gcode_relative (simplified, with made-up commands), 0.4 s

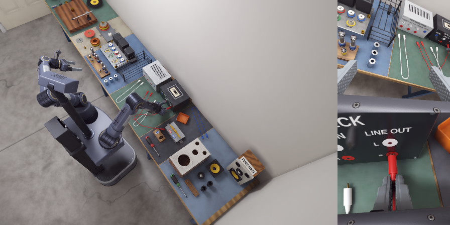R 580 -228 38, 60 -12 -79, -19 -98 0, 6. L 208 358 388, 76 -24 -61, -5 -95 31, 110. Base. Camera -70 -846 1779, 34 30 -89, 72 -69 4

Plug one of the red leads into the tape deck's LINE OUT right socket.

T1 G91 G1 X10.9 Y-2.3 Z1.9 A0.0 B-0.2 C0.1 S0.0
T2 G91 G1 X-1.7 Y0.3 Z0.2
M100 (base) -0.3 0.1 0.0
